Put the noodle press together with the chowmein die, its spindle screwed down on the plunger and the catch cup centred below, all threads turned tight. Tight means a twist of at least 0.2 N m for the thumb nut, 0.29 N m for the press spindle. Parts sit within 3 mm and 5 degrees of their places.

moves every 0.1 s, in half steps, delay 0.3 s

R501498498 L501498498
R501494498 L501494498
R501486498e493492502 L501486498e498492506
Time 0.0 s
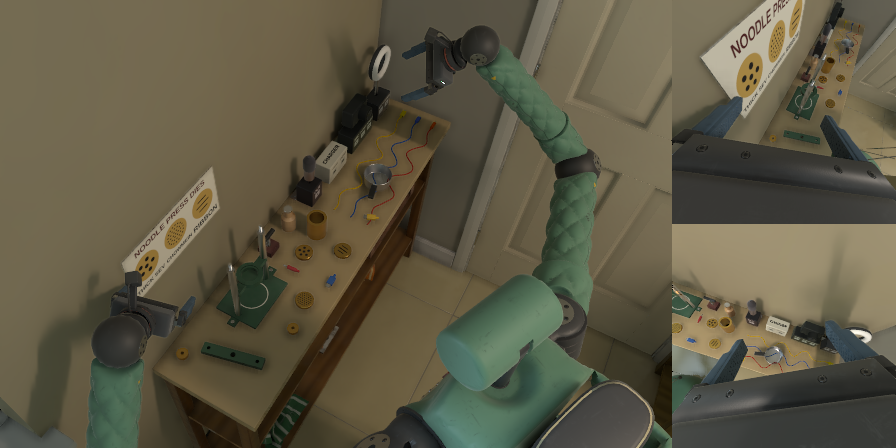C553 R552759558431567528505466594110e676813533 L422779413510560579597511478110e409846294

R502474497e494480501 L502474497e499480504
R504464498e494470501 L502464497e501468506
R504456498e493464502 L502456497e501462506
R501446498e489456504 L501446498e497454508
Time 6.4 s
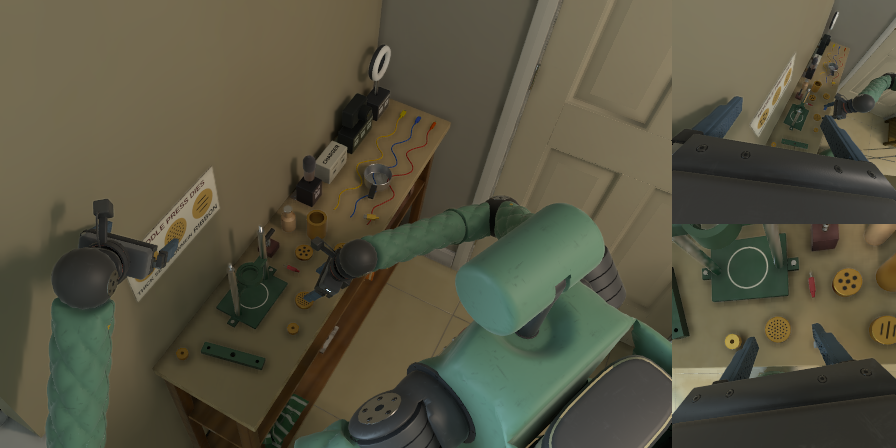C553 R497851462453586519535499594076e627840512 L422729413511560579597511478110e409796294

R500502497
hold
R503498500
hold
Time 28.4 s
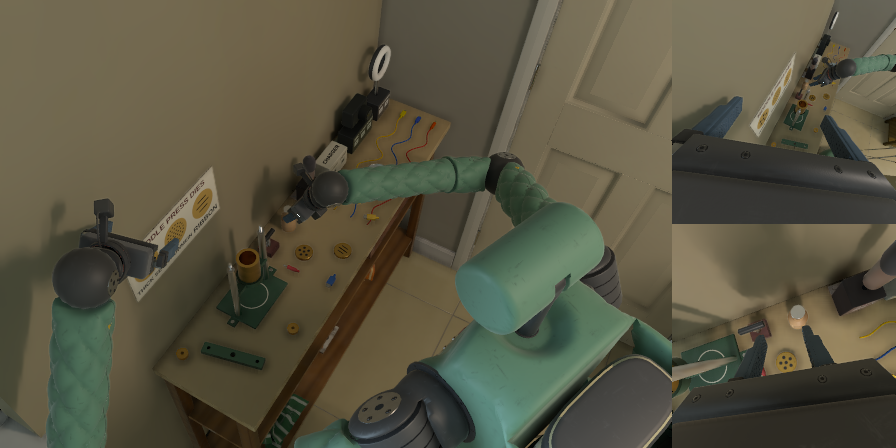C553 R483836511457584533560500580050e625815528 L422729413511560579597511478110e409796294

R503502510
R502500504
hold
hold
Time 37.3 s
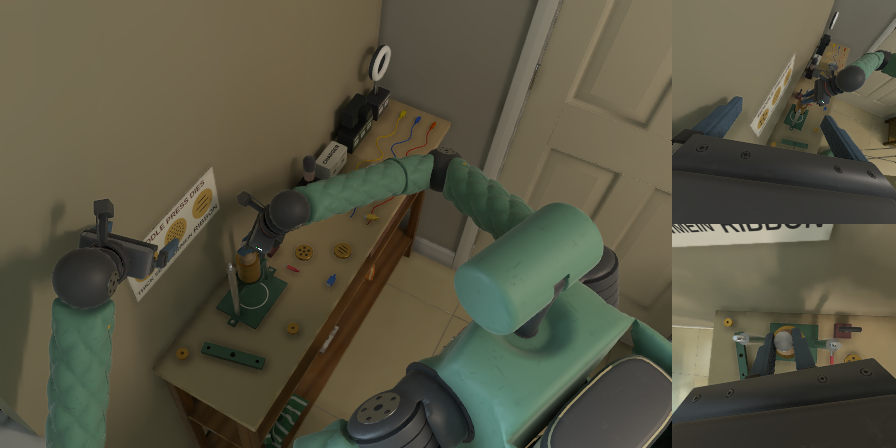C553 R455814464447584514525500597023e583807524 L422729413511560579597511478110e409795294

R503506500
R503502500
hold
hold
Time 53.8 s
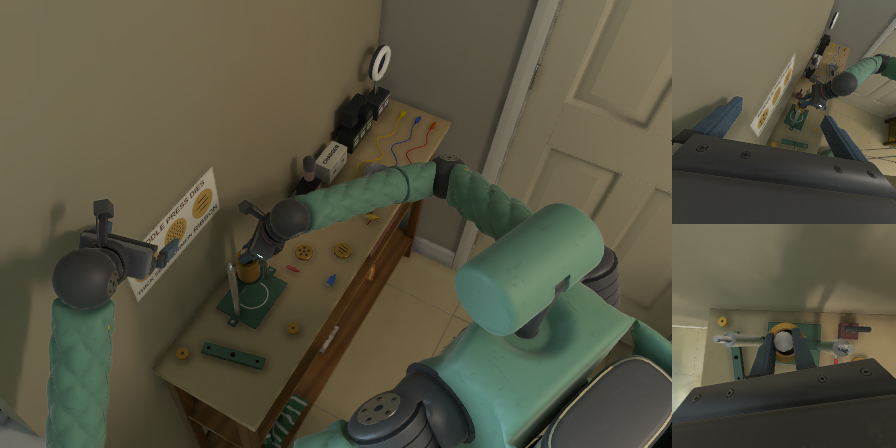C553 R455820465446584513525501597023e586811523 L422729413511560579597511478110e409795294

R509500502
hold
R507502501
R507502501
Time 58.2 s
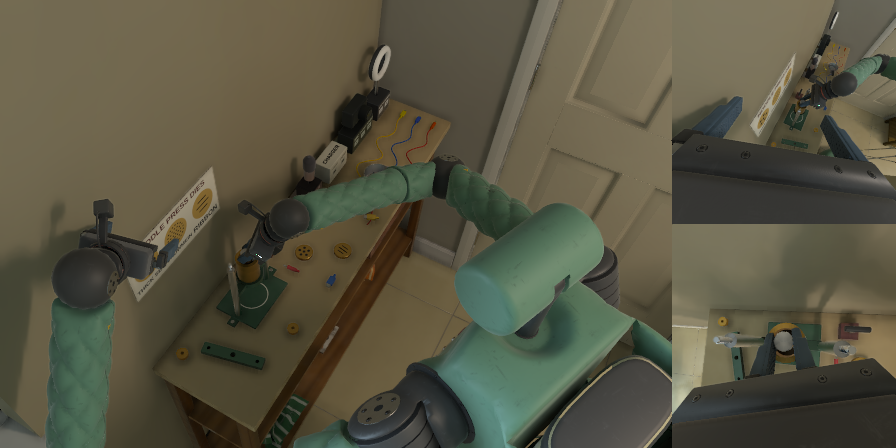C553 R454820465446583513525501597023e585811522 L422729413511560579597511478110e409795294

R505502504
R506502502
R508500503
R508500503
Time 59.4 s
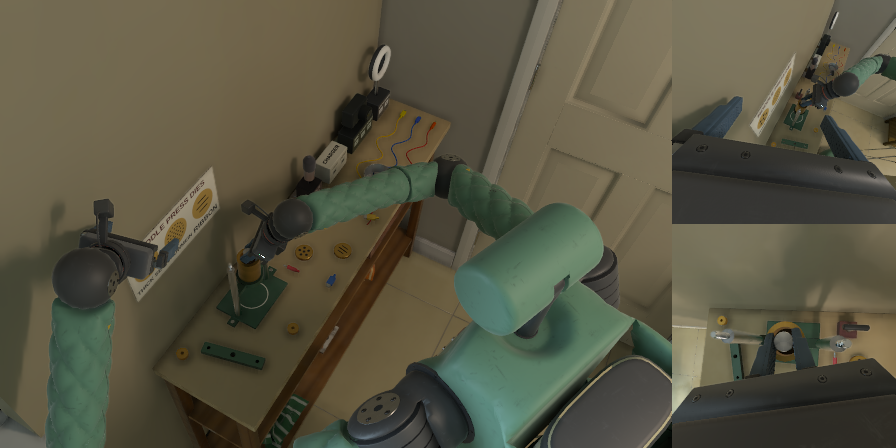C553 R456820465446583513525501597023e587812523 L422729413511560579597511478110e409795295

R504500495
R502500494
R501500493
R501502493
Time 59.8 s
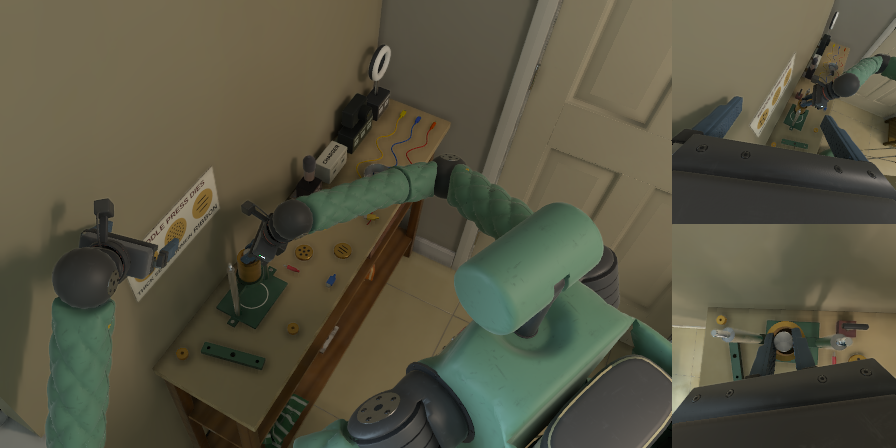C553 R456820465447583514525500597023e586811523 L422729413511560579597511478110e409795294

R499500494
R498502496
R498502496
R498500499
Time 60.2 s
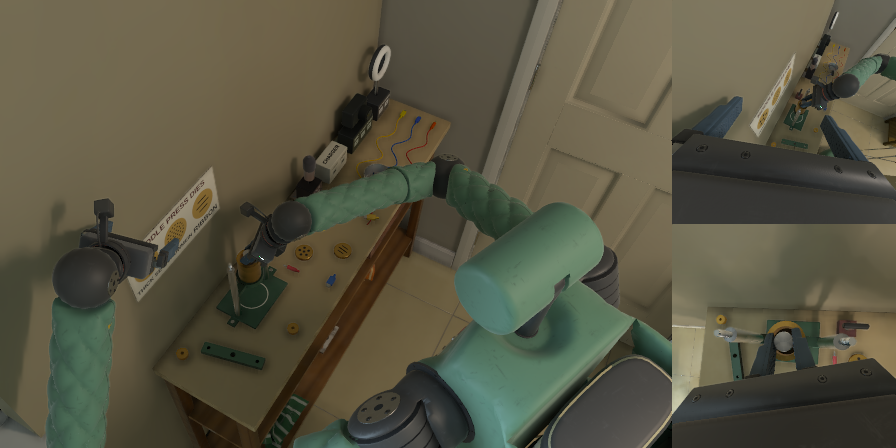C553 R456820464447584514525499597023e585811523 L422729413511560579597511478110e409795294

hold
R499502502
R503500500499502502500
R504502498
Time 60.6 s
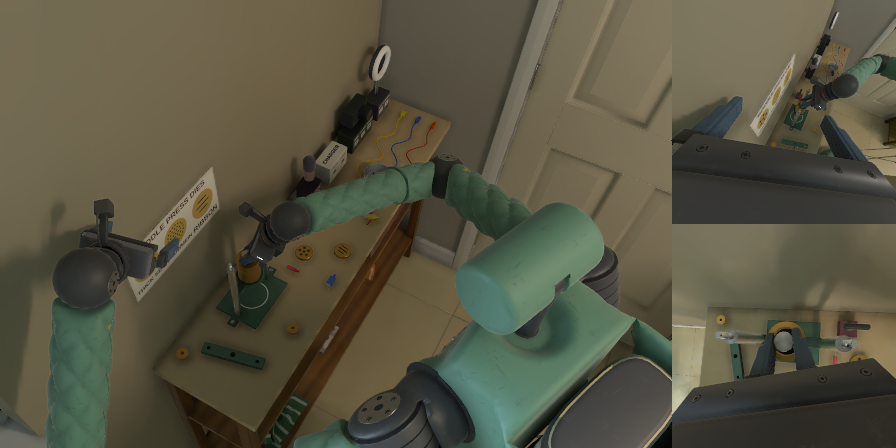C553 R455821464448584514525500597023e584811522 L422729413511560579597511478110e409795294

hold
hold
hold
R503500500
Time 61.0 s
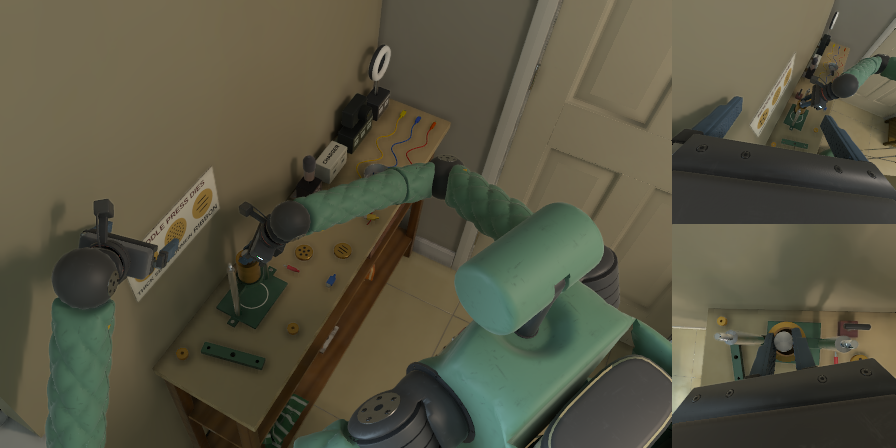C553 R455821464447584514526500597023e585811522 L422729413511560579597511478110e409795294

R503500500500502500500
R504502501500500500500
R503502500500494500500
R503500500
R504500501
R505502504500504500500
R503502502500508500500
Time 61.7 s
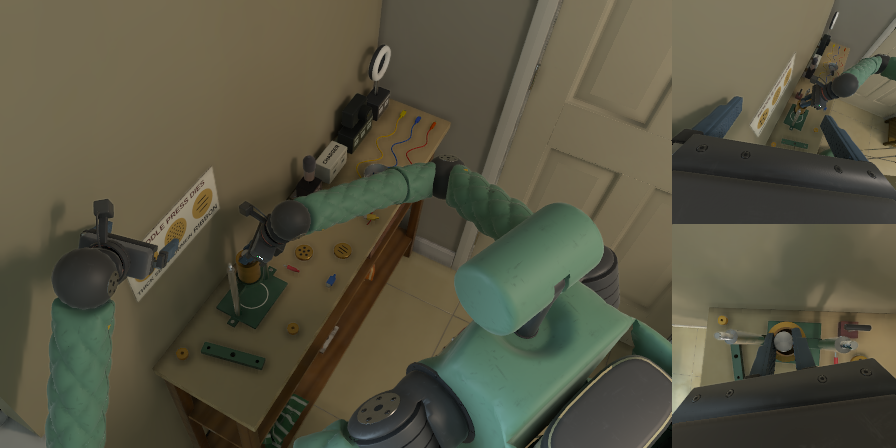C553 R455821464447584513524500597023e585811522 L422729413511560579597511478110e409795294

R503500500501504498500
R503500500500496500500
R504500498500492500500
R504502498
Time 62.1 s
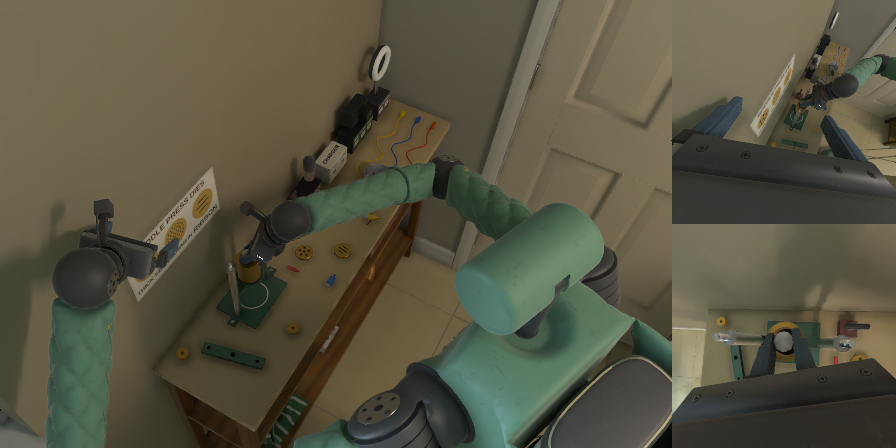C553 R455821464447584515527500596023e585812522 L422729413511560579597511478110e409795294

R503502500500504500500
R503500500498508499500
R501500498
R501500496500498500500
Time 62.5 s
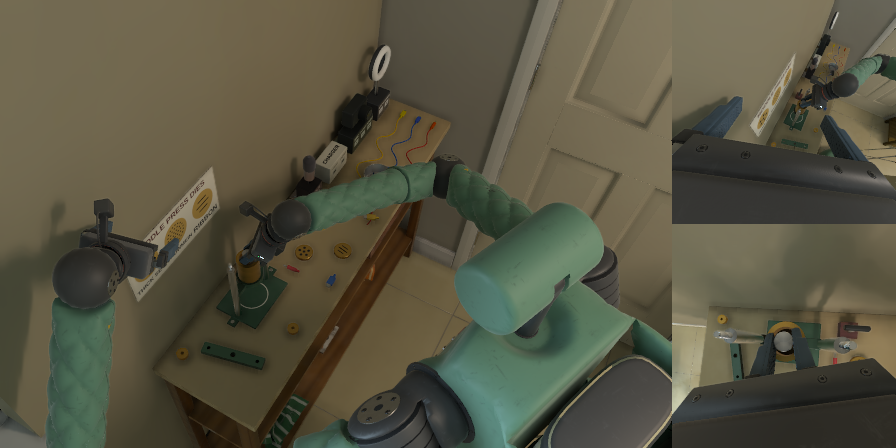C553 R455821464447584513523500597023e586811523 L422729413511560579597511478110e409795294

R501502496500494500500
hold
hold
hold
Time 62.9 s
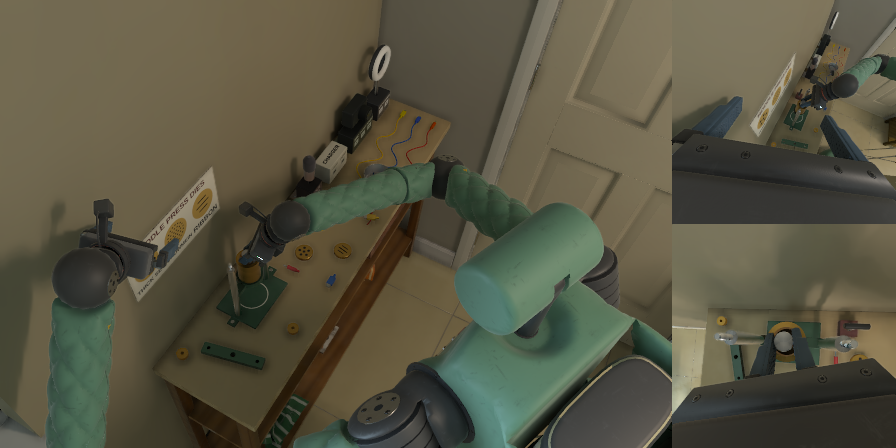C553 R455821464447584514525500597023e585811522 L422729413511560579597511478110e409795294

R501492498
R503480500500502500500
R503464500
R504456498
R502454497
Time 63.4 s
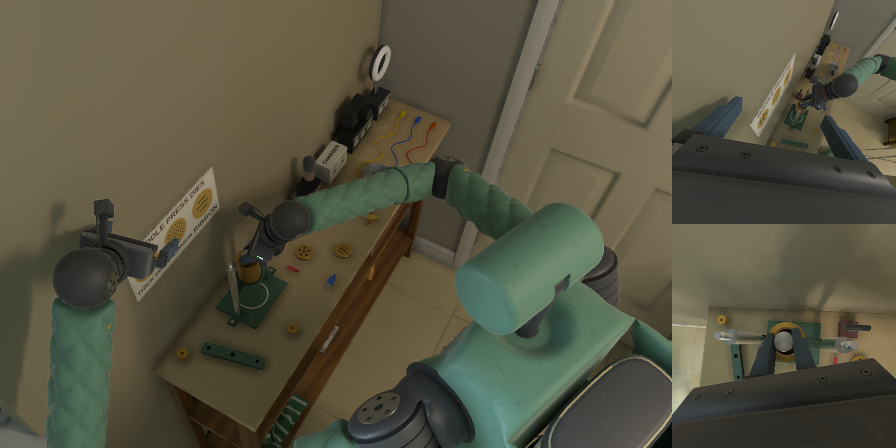C553 R455820464447584513524500597023e585811522 L422729413511560579597511478110e409795294

R501456498
R503456500
R503460500
R503468500
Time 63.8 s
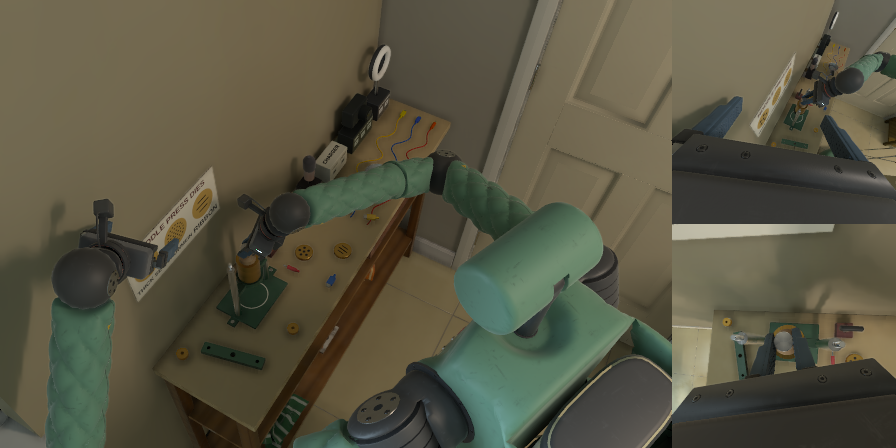C553 R455814464447584514525500597023e582807523 L422729413511560579597511478110e409795294

R503478500
R503488500
R503492500
hold
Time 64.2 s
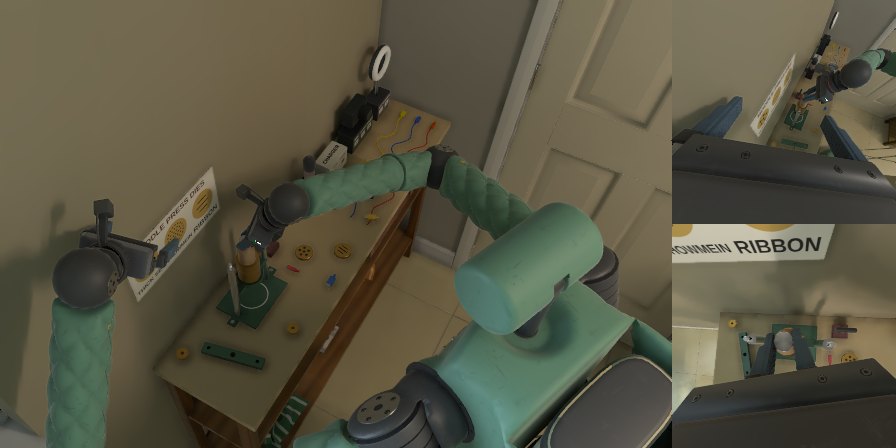C553 R455805464447584514525500597023e580803524 L422729413511560579597511478110e409795294

hold
hold
R504498501
R503500502
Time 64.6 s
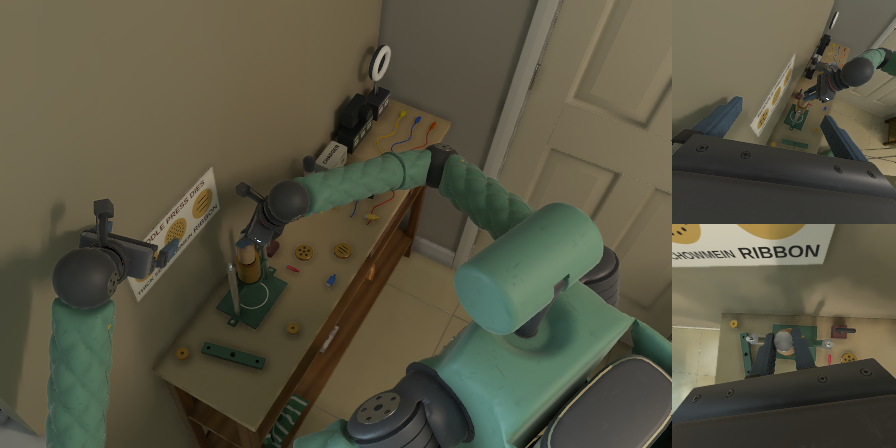C553 R455804464447584514525500597023e580803524 L422729413511560579597511478110e409795294

R503506502
R503516500
R504534498
R503550500
R503554500
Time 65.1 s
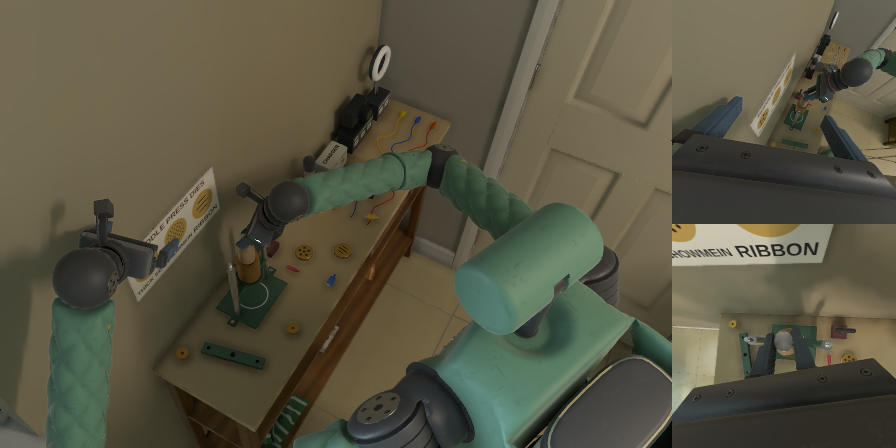C553 R455805464447584514525500597023e580803524 L422729413511560579597511478110e409795294

R503548500
R504534498
R503520500
R503508500
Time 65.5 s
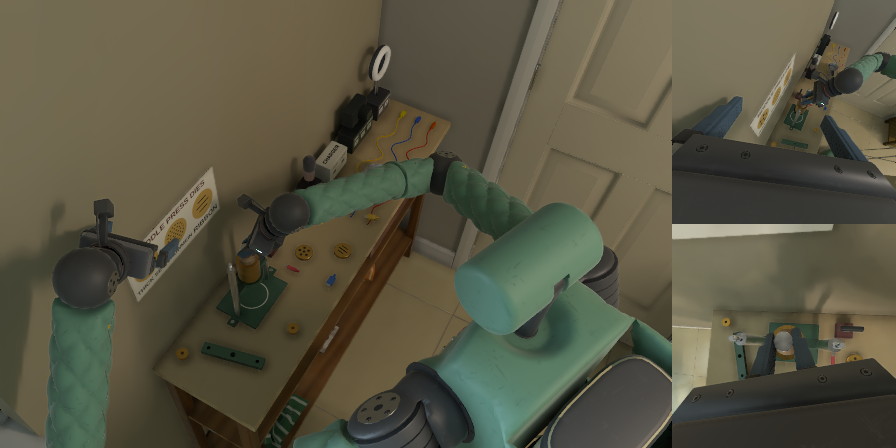C553 R455816464447584514525500597023e583808523 L422729413511560579597511478110e409795294

R503504500
hold
hold
R503498500498500499515
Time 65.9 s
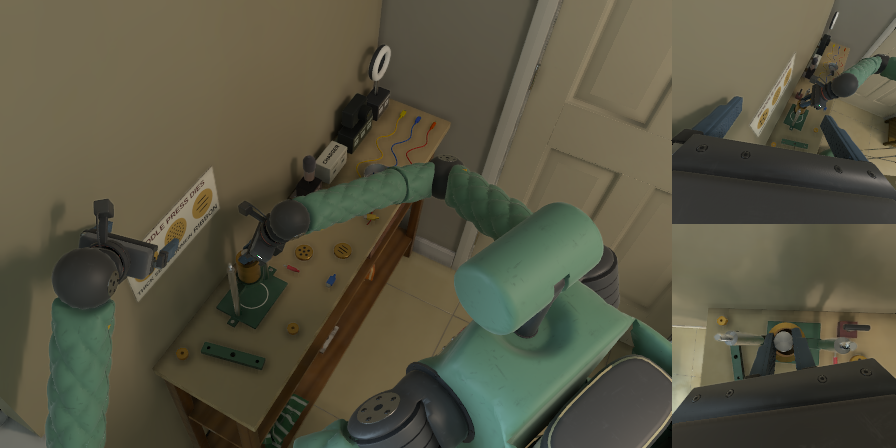C553 R455820464447584514525500597023e585811522 L422729413511560579597511478110e409795294

hold
R503498500500500500500
hold
hold
hold
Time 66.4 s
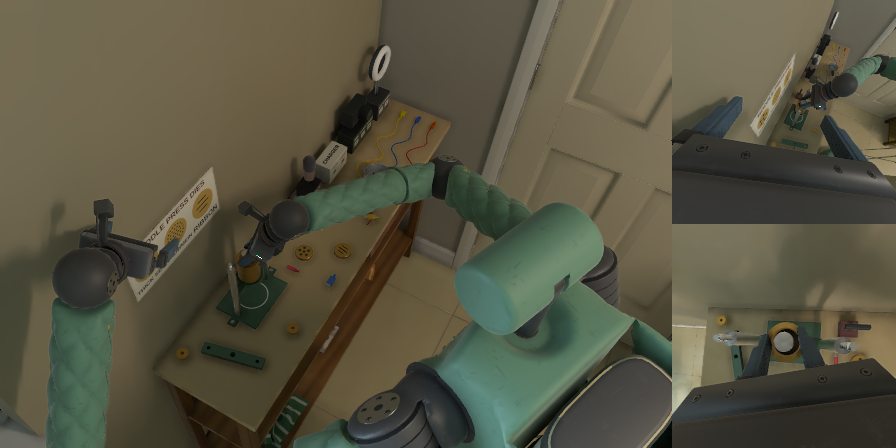C553 R455821464448584513525500597037e585812522 L422729413511560579597511478110e409795294

R510486497
R518474496
R526460492
R528454486
R522464472
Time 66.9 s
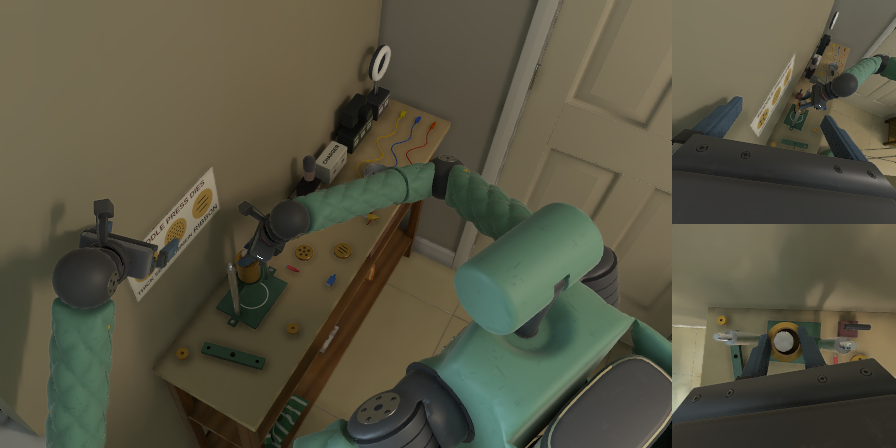C553 R455820464448584513525500597038e585811522 L422729413511560579597511478110e409795294

R512486459
R498516443500500497500
R489542433498502496500
R485558428498502496500
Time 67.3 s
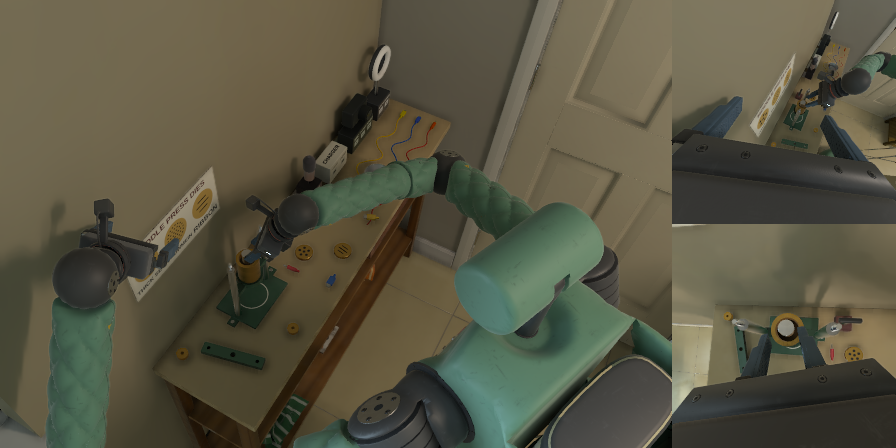C553 R460812461447584513525500597038e584808523 L422729413511560579597511478110e409795294

R488566427500502497516
R489570429500500497500
R489570433500500497500
R489572433498502496500
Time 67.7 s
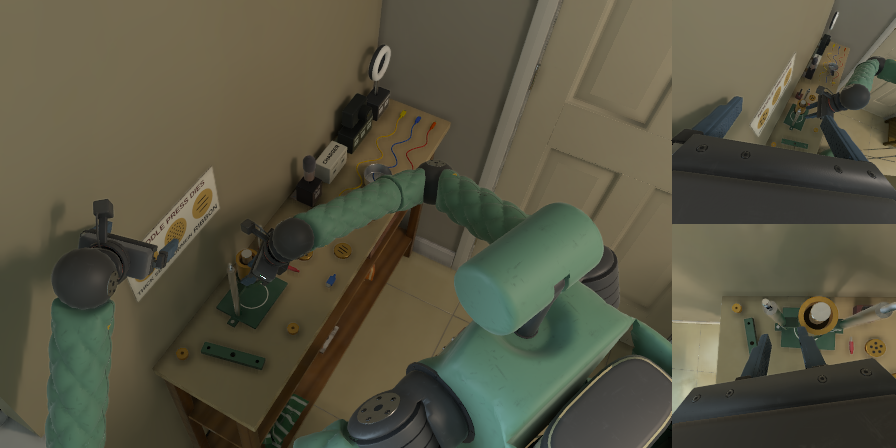C553 R458818450449585513526501597038e576814517 L422729413511560579597511478110e409795294

R489574436498502496500
R491574440
R492570448500500497500
R495556461
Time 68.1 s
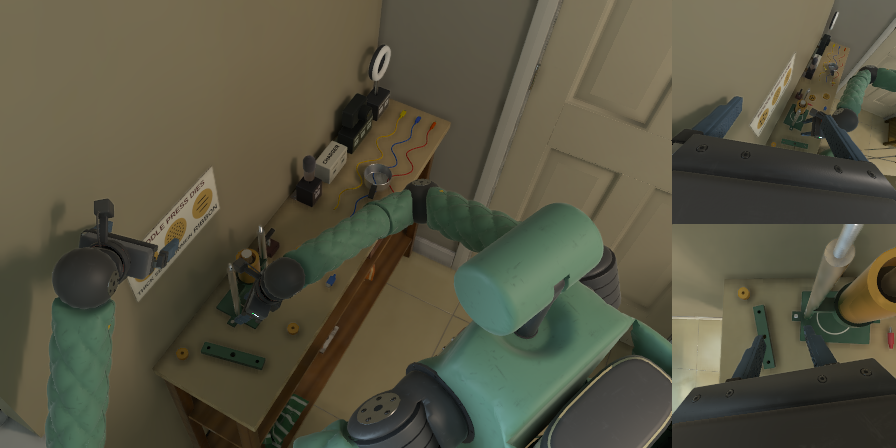C553 R455834435452587513527500596054e569823508 L422729413511560579597511478110e409795295

R496544472
R499528482498502499500
R500514490
R502506494500500500500
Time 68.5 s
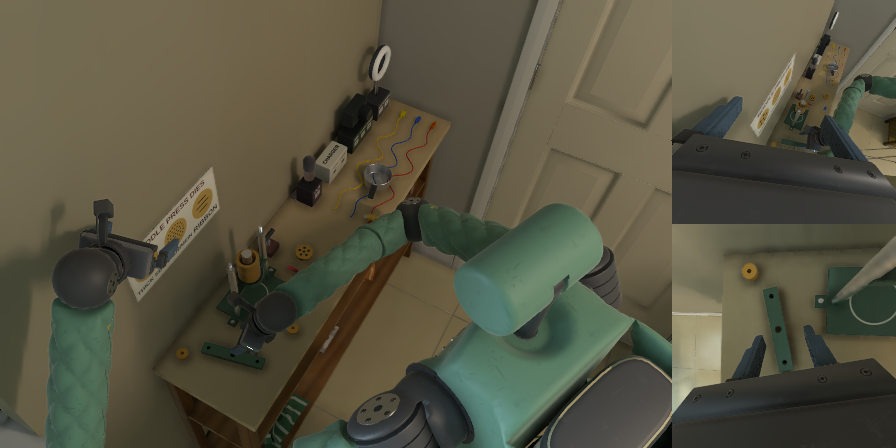C553 R453850423454588513528500596054e565830500 L422729413511560579597511478110e409795295

R502502497
hold
hold
hold
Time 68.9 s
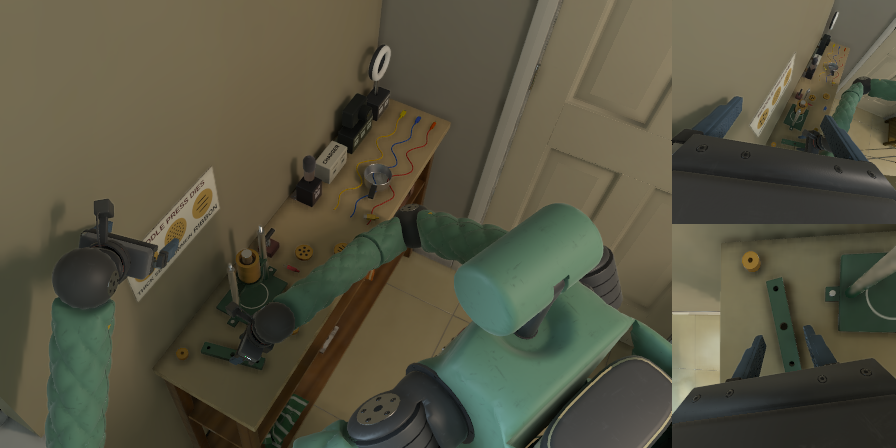C553 R452856419455588513528500596054e565833498 L422729413511560579597511478110e409795295

R497506500
R490520503
R485532506
R482536507
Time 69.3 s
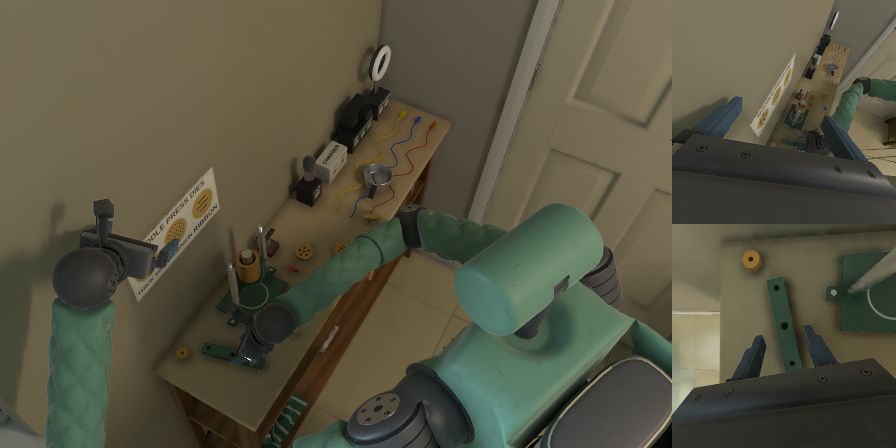C553 R452856419455588513528500596054e565833498 L422729413511560579597511478110e409795295

R486530505
R492516501
R497506500
R500502500
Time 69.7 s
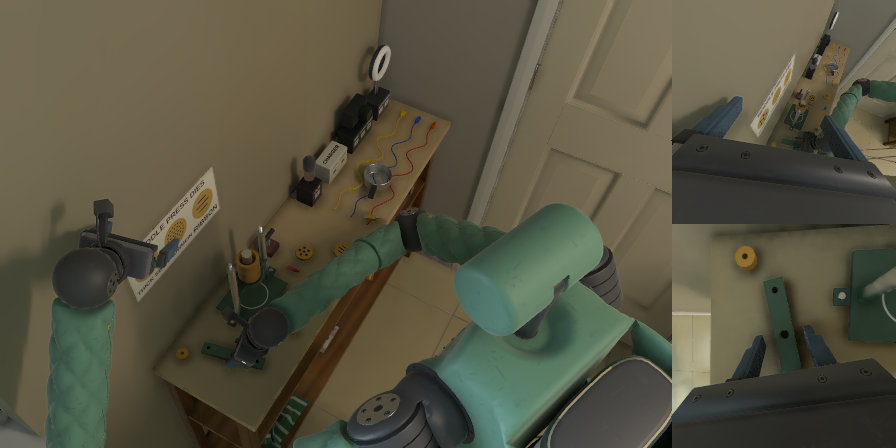C553 R448864420455588513528500596054e565835497 L422729413511560579597511478110e409795295

hold
hold
R502496501500500500462
hold
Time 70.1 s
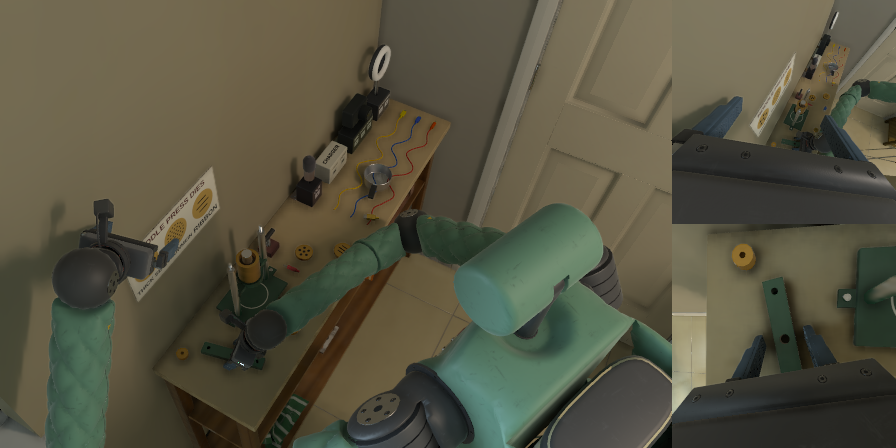C553 R447866420455588513528500596054e565836496 L422729413511560579597511478110e409795295

hold
hold
hold
hold
hold
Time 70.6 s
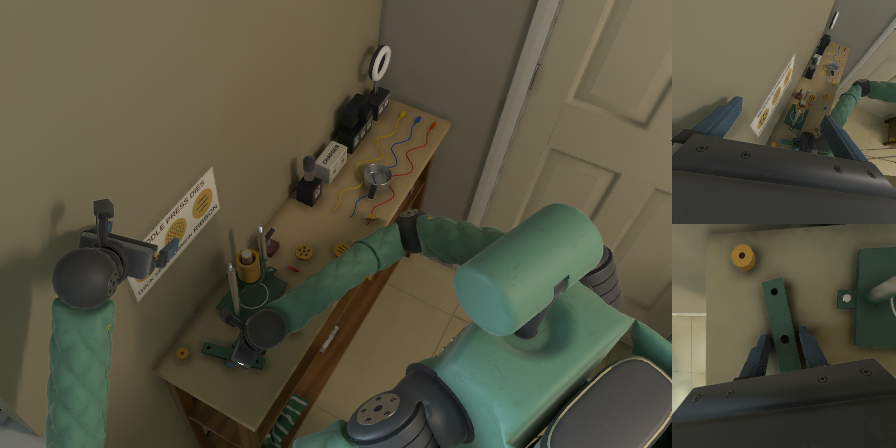C553 R447866420455588513528500596041e565836496 L422729413511560579597511478110e409795295

hold
R503486500
R503470500500498500500
R507444501500492500500
R512422504500486500500
R519414507500478500500e495452536
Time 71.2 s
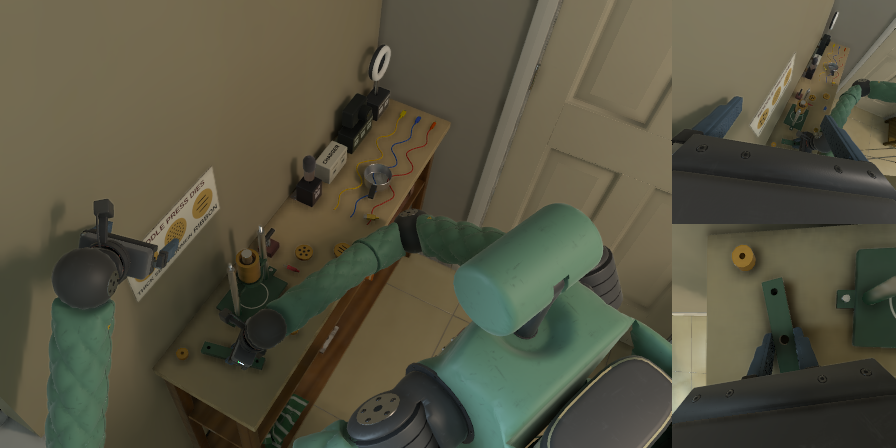C553 R447865420455588513528500596027e565836496 L422729413511560579597511478110e409795295

R523418510502470501500e504448544
R525418517502464501500e512446547
R525420520500464500500e517448546
R522426524497464500500e520450543
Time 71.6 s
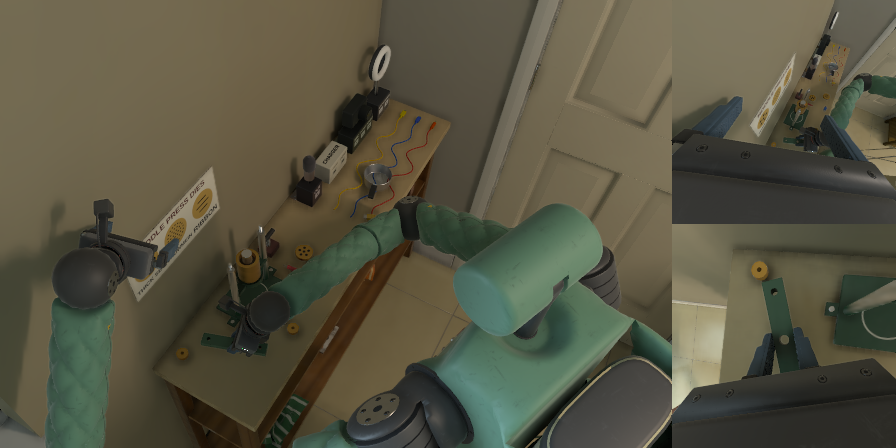C553 R449852421454589508518500598027e564828501 L422729413511560579597511478110e409795295

R518424529499464502500
R517428533500464500500
R516428535500464500500
R515430539500464500500
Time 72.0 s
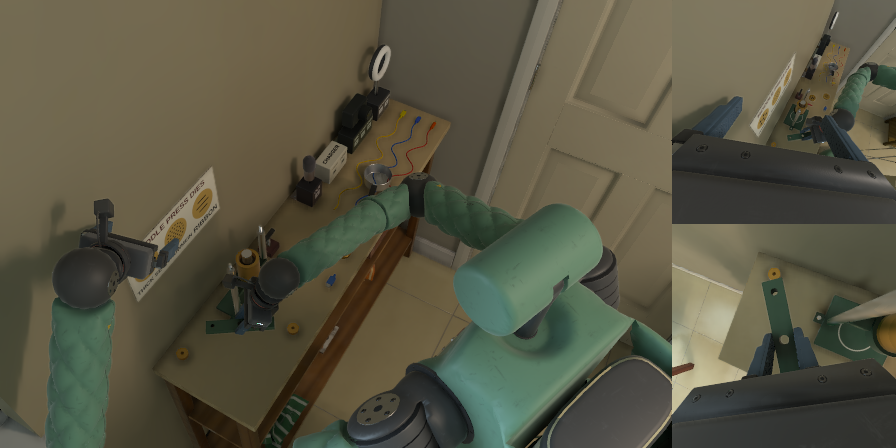C553 R454834426454588494488500599027e568817512 L422729413511560579597511478110e409795295

R514432544500464500500
R513434545499464502500
R512434547499464502500
R512436547500466500500
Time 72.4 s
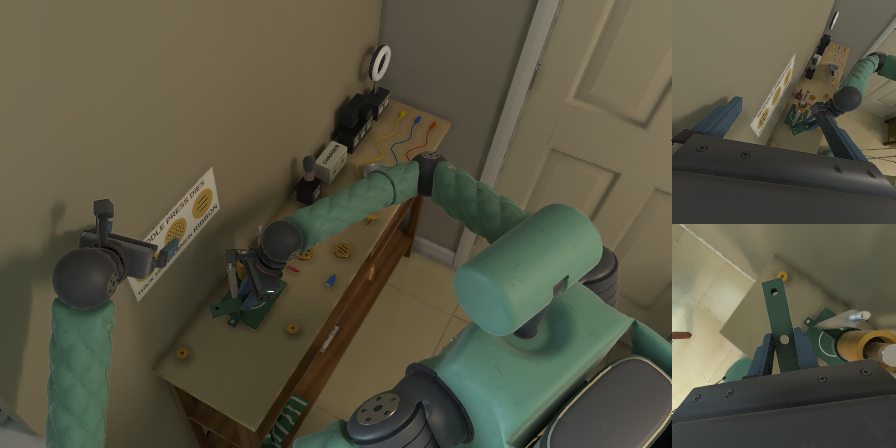C553 R457820434457589482462500593027e573806520 L422729413511560579597511478110e409795295

R509440547500466500500
R506446551500464500500
R502452552502464501500
R499462557502466501500
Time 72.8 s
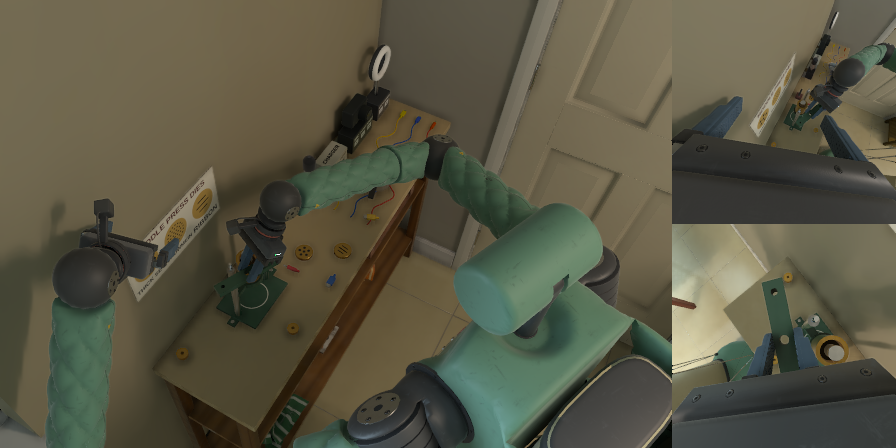C553 R459808443462588472442501581027e579797526 L422729413511560579597511478110e409795295

R493478558500468500500
R488500551499472502500
R489514540500480500500
R496518522500490500500
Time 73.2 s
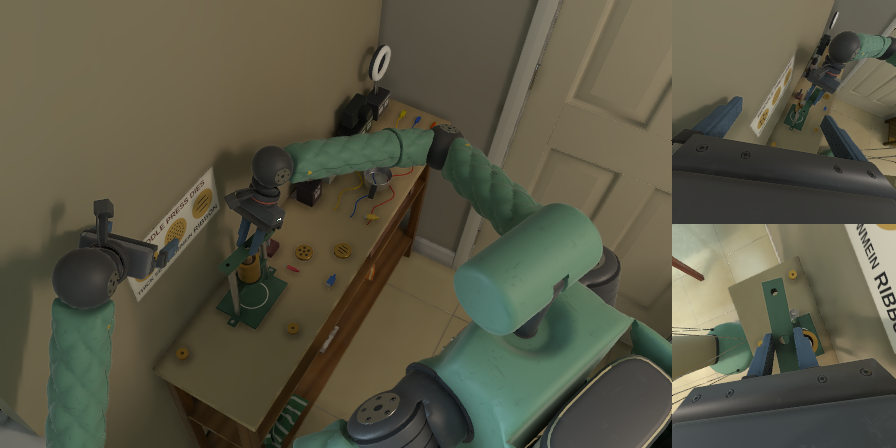C553 R458799456472589463420500560027e581790529 L422729413511560579597511478110e409795294

R501514508
R504508501
hold
R503496500
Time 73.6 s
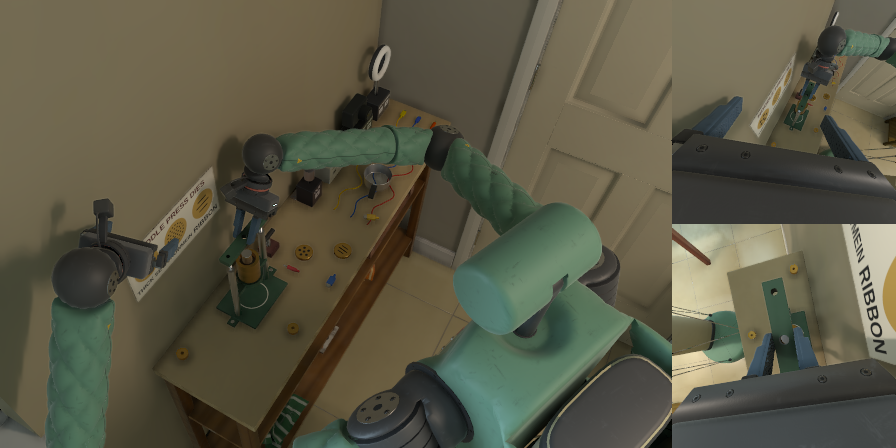C553 R456802463477588459413501550027e581791529 L422729413511560579597511478110e409795294

R503496500
hold
hold
R503502500500498500500
R503510500499498502500
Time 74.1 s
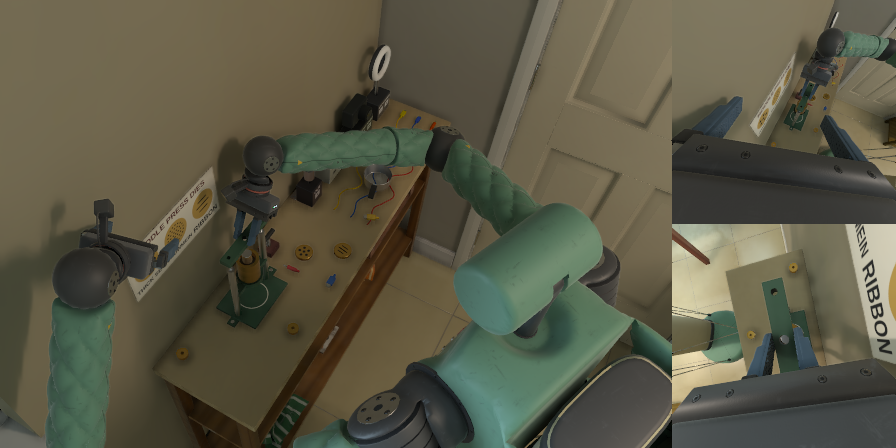C553 R456803463477588459413500550027e582792529 L422729413511560579597511478110e409795294

R503514500
R504516501
R504518501
R503518500
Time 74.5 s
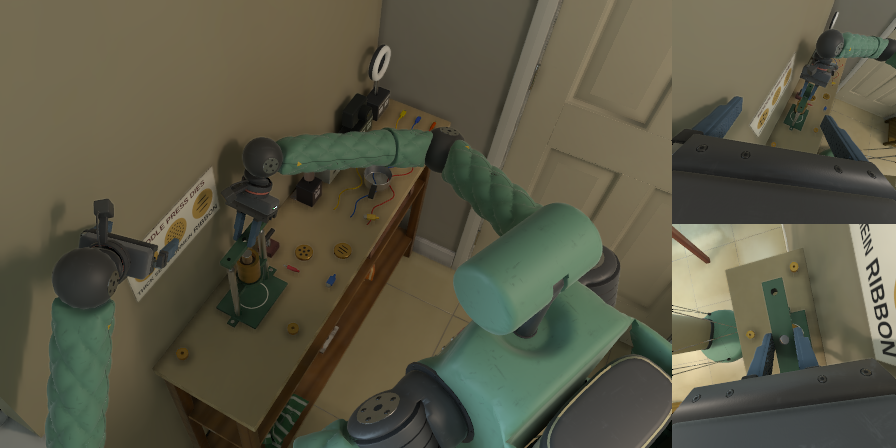C553 R456805463477588459413500549027e582793528 L422729413511560579597511478110e409795294

R503512500
R503508500
R503504500
hold
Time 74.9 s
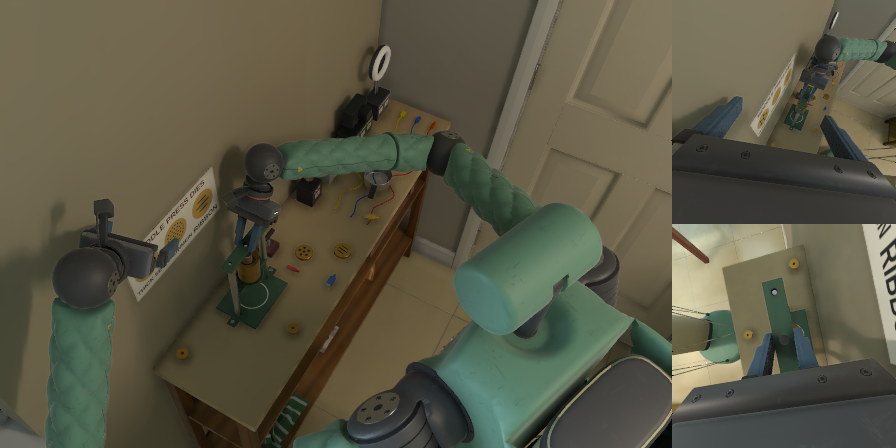C553 R456809463477588458413500549027e583796528 L422729413511560579597511478110e409795294

R503496500
hold
hold
R503498500500500500514
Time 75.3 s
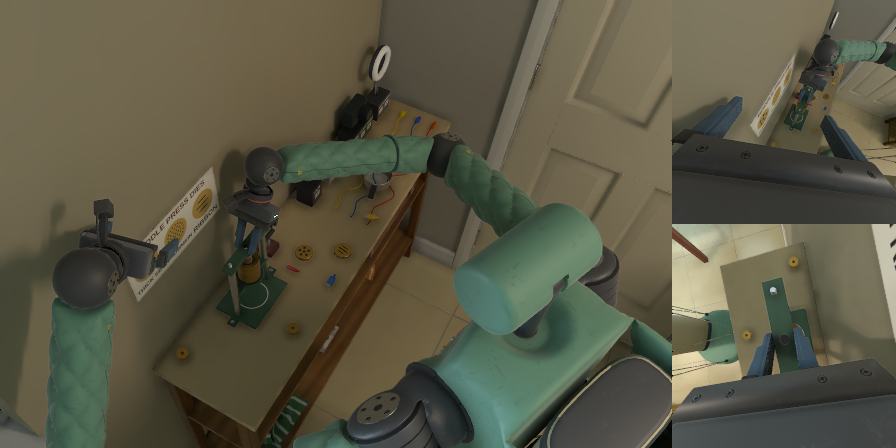C553 R456812463477588459413500549027e583797528 L422729413511560579597511478110e409796294

hold
hold
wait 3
R508486503
R510472510
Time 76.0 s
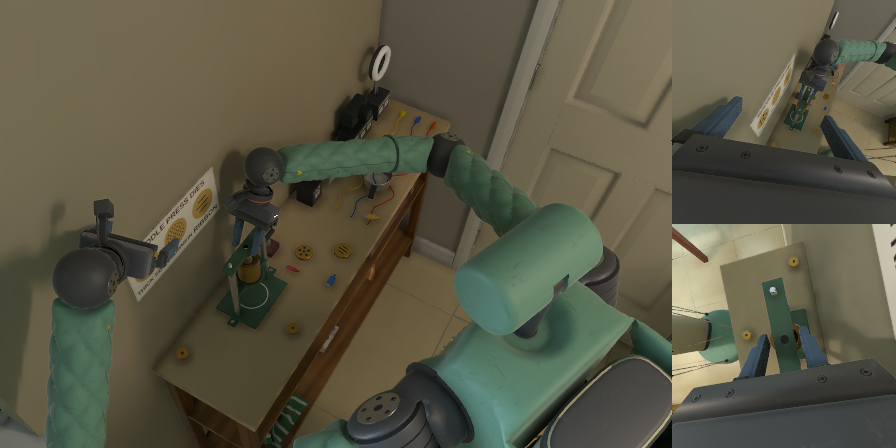C553 R456812463477588459413500549041e583797528 L422729413511560579597511478110e409796294

R518458516
R525452517503498500500
R538466504506494499500
R548492484510490497500
R558520467515484497500
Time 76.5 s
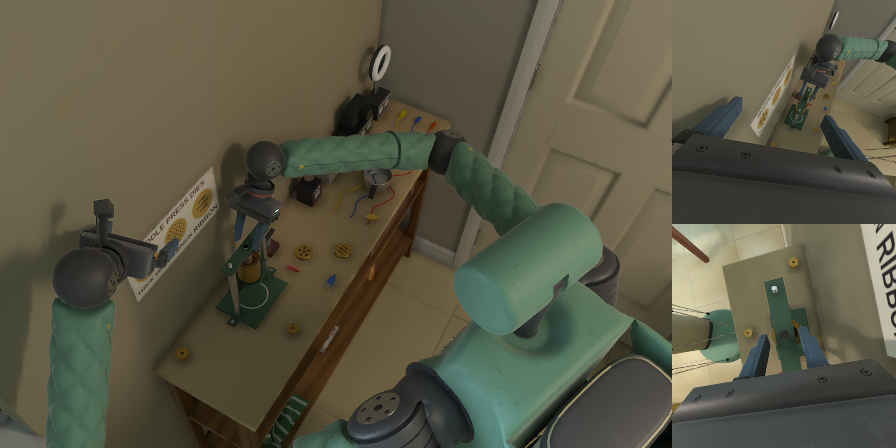C553 R458808465477588459413500549041e584794529 L422729413511560579597511478110e409796294

R564538456518480496500
R561560451519478495500
R550576452521478493513
R540588455522476494500
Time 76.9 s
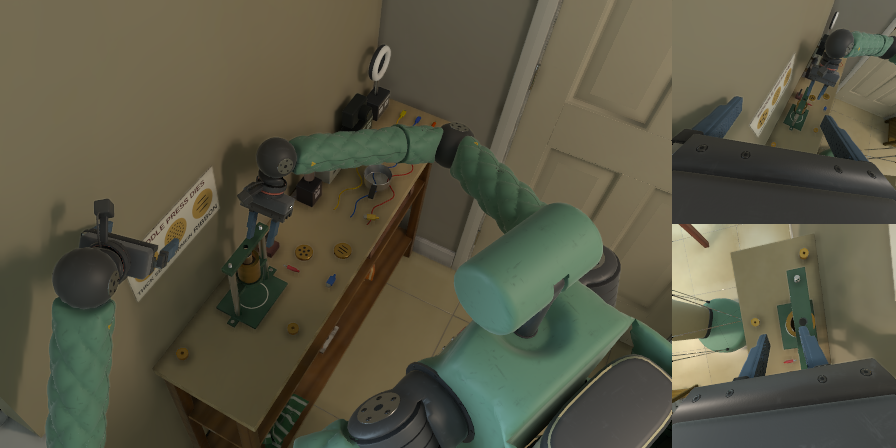C553 R467806463481591464410498543041e588791531 L422729413511560579597511478110e409796294

R533590457522476494500
R526590460522478494500
R523594460522478494500
R521588463519478495500
